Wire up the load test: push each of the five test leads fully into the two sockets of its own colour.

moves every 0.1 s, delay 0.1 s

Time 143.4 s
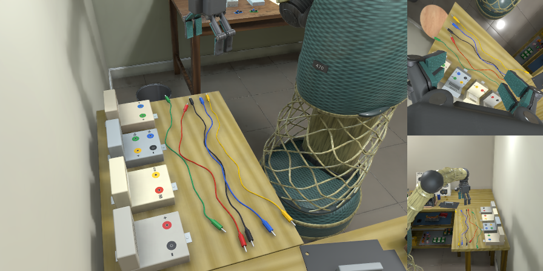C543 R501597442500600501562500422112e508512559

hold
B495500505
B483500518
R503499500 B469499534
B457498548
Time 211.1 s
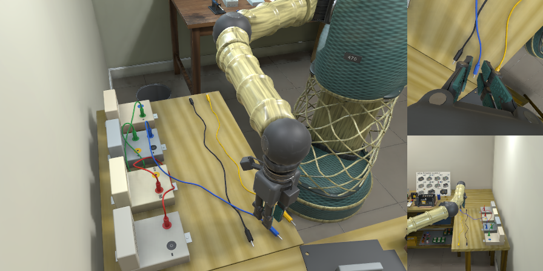C543 R536657351500600500581500558022e520601470

hold
R502506502
R504512503500499500500e497509502
R504519504e496514502
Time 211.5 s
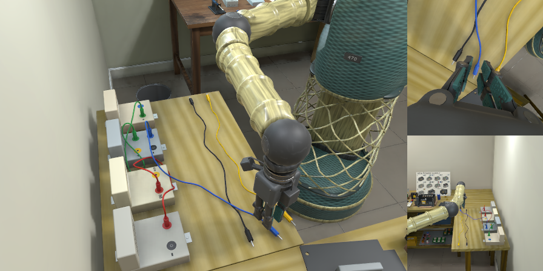C543 R537659352500600500581500558022e519601470

R502521503500499500500
R501519502
R501514501
R500509501
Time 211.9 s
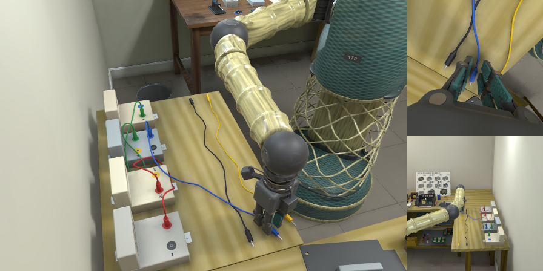C543 R537667353500600500580500559022e518607471

R500506500
R500503500
hold
hold
R500501500500500500478
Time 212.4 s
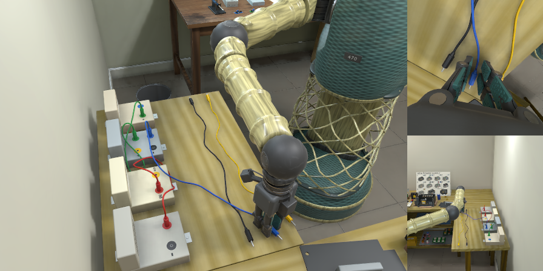C543 R537669353500600500580500559022e518608471

R500500500
hold
hold
hold
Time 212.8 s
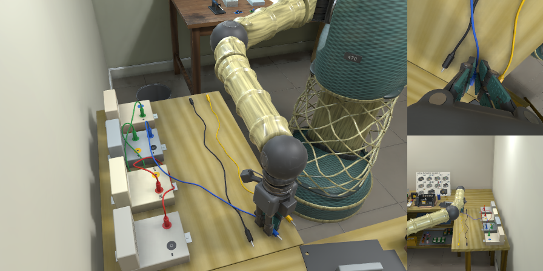C543 R537669353500600500580500559011e518608471

hold
R499491503
R496482509
R490476522499499501500
R484475535499498503500
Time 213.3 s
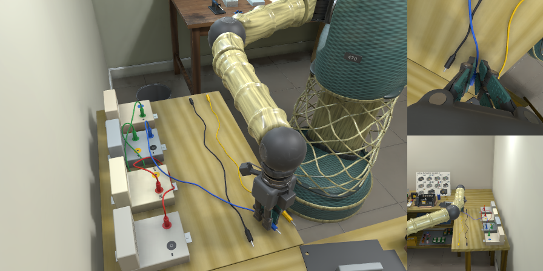C543 R536664356499600500580501560011e516606473

R478477546499495506500
R475482552499491510500
R475486553499488515500e470482548
R475488552499486519500e474483547
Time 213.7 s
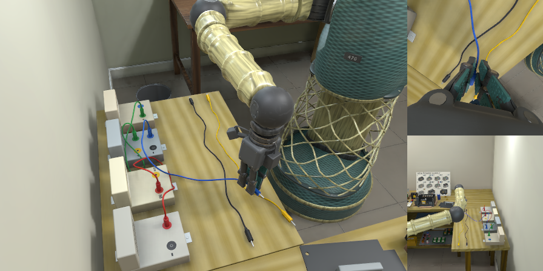C543 R526655376487599496573513567011e502598491

R475490551500485520500
R474491552501485522500
R475492551502486523500
R475493551503486523500
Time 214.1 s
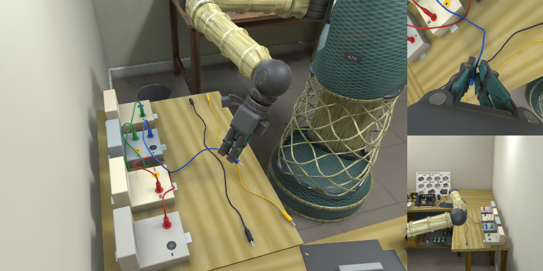C543 R515651399458590488549533581011e492590513

R475493551504486523500e488488544
R474493551505487524500
R474494551506489525500
R475494551507490525500
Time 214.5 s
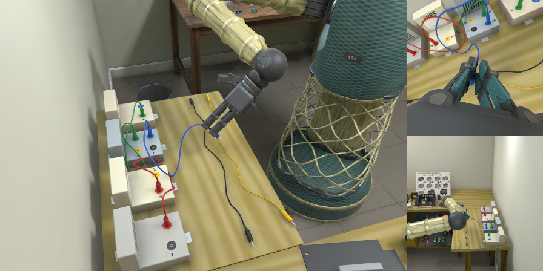C543 R504648421433571481517541590011e486583533

R474494551508490525500
R473494551509491525500
R471494550509493525500
R470493548509495525500
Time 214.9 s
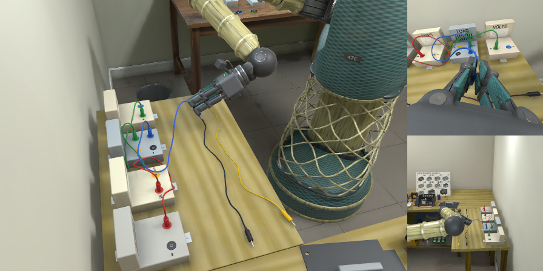C543 R492645443414545475489531594011e484580553

R467493546510496525500
R462493542510497525500
R454492532508498522500
R448491521507499517500
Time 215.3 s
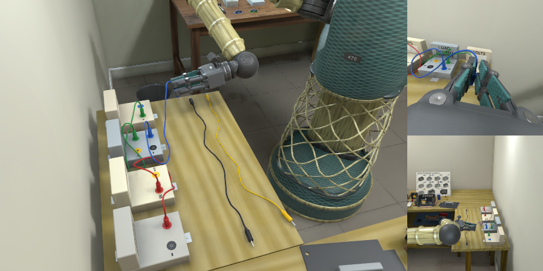C543 R476642462405514473475511596011e483580572

R445494507505500512500
R448499495503500508500
R460507490502500504500
R475514492
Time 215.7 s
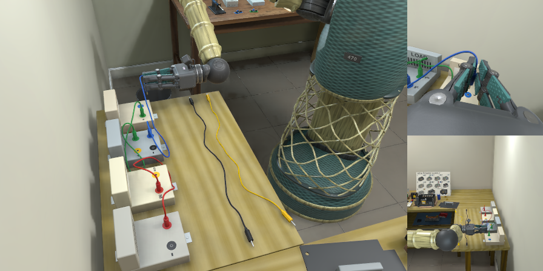C543 R453641464404500474474500596011e484582582

R488513496
R497509498
hold
hold
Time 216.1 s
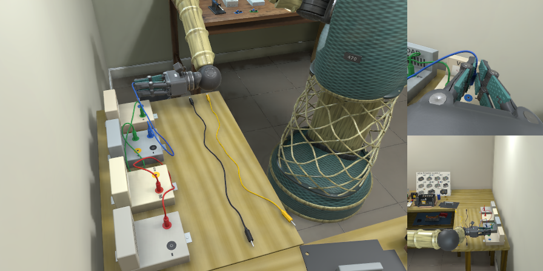C543 R448646463404500474474500596011e483584580

hold
hold
R500500500
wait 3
R500505502
R500510504
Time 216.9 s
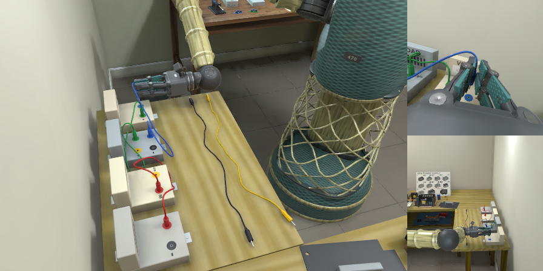C543 R448646463404500474474500596011e483584579

R500512503
R500511502
R501509501
R501507500
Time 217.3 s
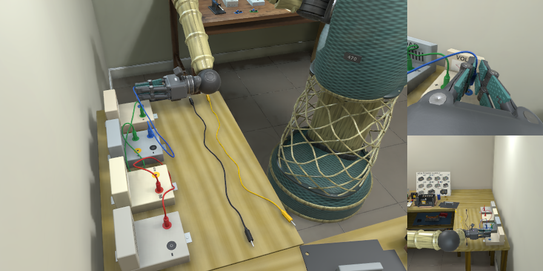C543 R447651464404500474474500596011e483586579

R500507500
R500506500
hold
hold
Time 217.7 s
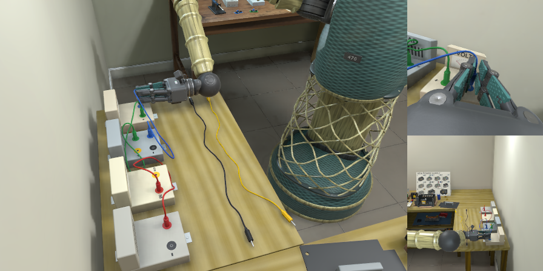C543 R447653464404500474474500596011e482587578

R500506499
R500509499500500498500
R500511499
R500512499
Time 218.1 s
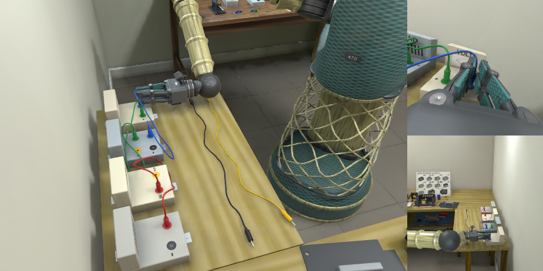C543 R447655464403500474474500597011e482588577

R499514499501499497500
R499516499502499496500
R499516499
hold
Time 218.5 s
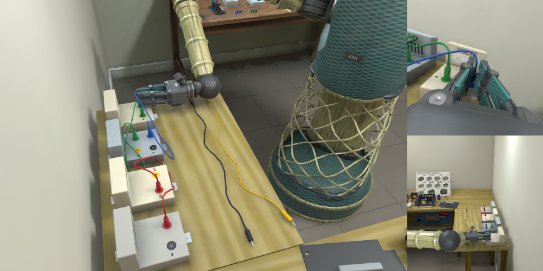C543 R447656464404500474474500596011e482588576

R499510500501500497500
R500506500500500498500
R500502500500500499500
R501499499
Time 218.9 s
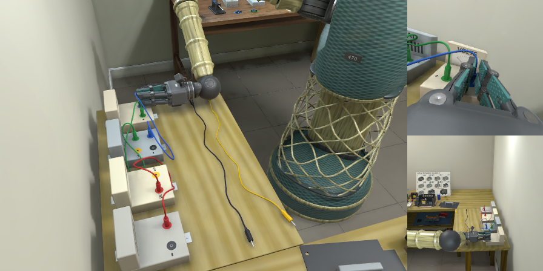C543 R448656464403500474474500597011e482588576

R501498499500500500500
hold
hold
R501498499499499500514
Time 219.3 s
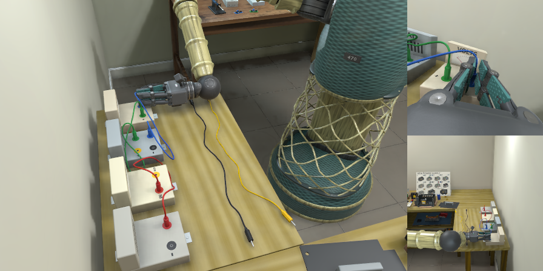C543 R448656464403500474474500597011e482588576

hold
R501499500500500500500
hold
R503500501
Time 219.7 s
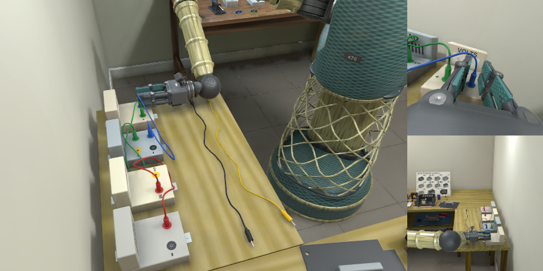C543 R448656464404500474474500596025e482588577

R507500502
R515499504
R526497507
R536490505500500498500
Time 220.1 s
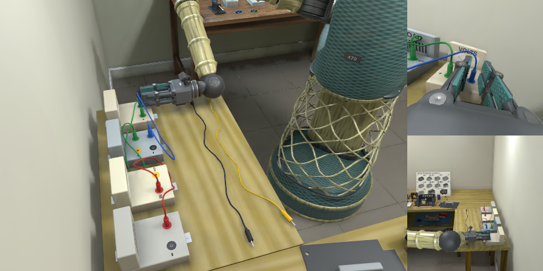C543 R452656466404500473473500596025e482588577

R544480498499500494500
R547477485497501489500
R545483470495502484500
R541491459493502480500
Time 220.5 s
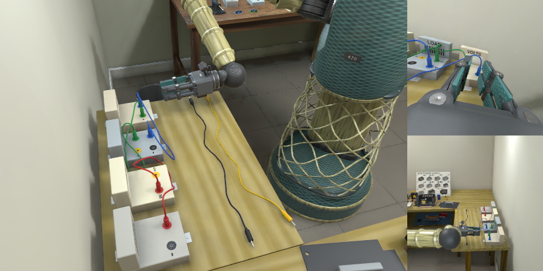C543 R471648462404511474474506596025e482585575

R539495456491503477500
R537496457490505475500
R536497456490506474500
R535499455491508474500
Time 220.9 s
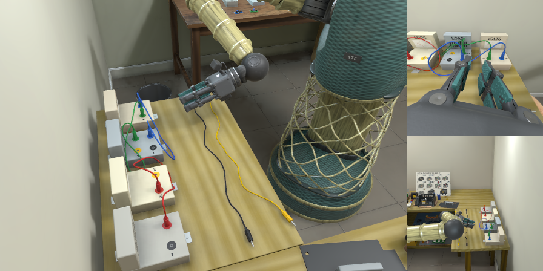C543 R488646444412541476487527595025e483582558

R534499455492509475500
R534499454492510475500
R533499455493511476500
R532500455494511476500
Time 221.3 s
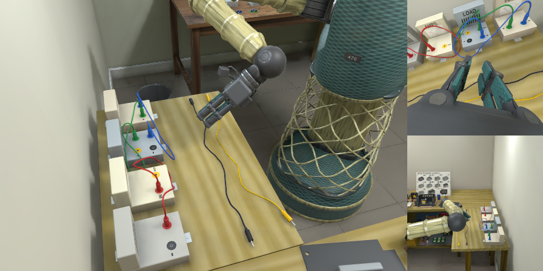C543 R503646424430569482515539591025e485582539

R532501454495513476500
R532501454496514476500
R532501454497515477500
R532501454498516478500
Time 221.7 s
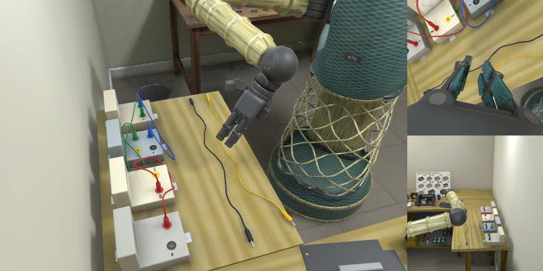C543 R518646403456589489547533582025e490585520

R531502454499516478500e517518456
R531503452500515479500e519521456
R531506452502514481500
R531509452502512485500
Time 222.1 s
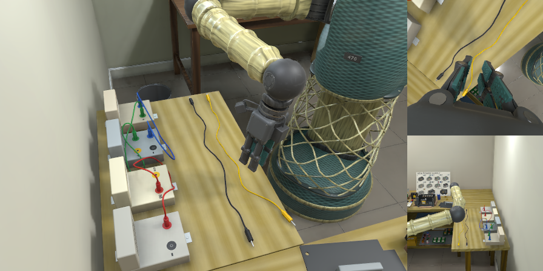C543 R532647382486599497573513567025e498592500

R530512452501509490500
R525515459501505494500
R517518472500502498500
R508516484
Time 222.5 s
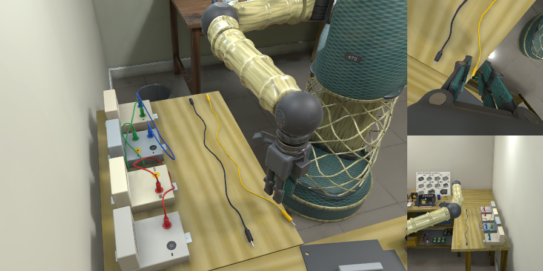C543 R545653363501600501581499558025e511598480

R502511493
R500507497
hold
hold
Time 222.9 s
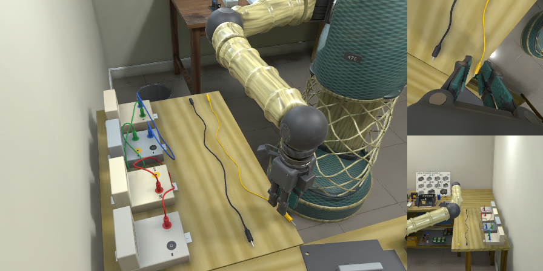C543 R546657360500600500581500558025e514600476

hold
R502505503500501500497e498506501
R505512504500502500500
R505519504500503500500
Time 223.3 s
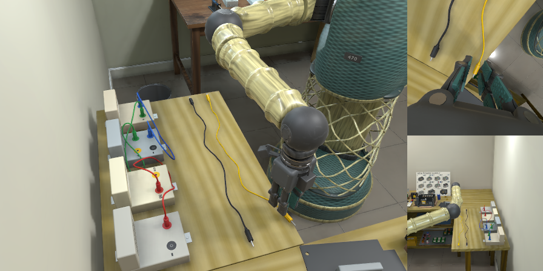C543 R547659361500600500582500557022e514601476

R504521504500503500500
R503519503
R501514501
R500509500
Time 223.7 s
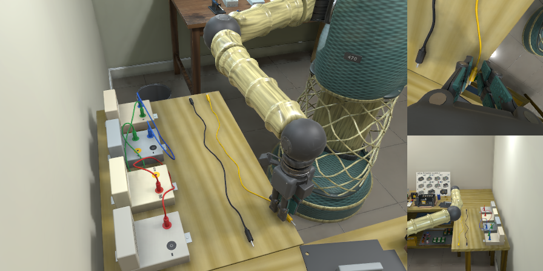C543 R549667362500600500584500555022e513605477

R500506500
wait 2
R500501500500500500478
R500500500
hold
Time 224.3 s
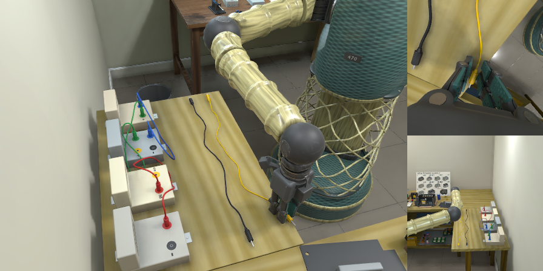C543 R549669362500600500584500555022e513607477

hold
hold
hold
hold
hold
